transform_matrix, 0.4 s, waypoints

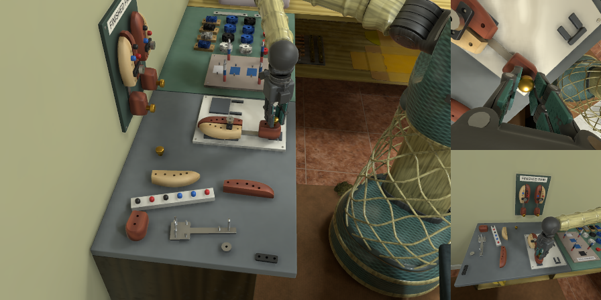R 492 -433 96, 0 0 -100, -87 49 0, 25. Base. Camera 1351 99 953, -53 -46 -71, -66 75 2
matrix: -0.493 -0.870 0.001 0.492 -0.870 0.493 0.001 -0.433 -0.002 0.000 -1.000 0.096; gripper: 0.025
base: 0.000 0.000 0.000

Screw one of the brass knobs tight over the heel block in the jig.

matrix: -0.487 -0.874 -0.001 0.492 -0.874 0.487 0.001 -0.434 0.000 0.002 -1.000 0.093; gripper: 0.037
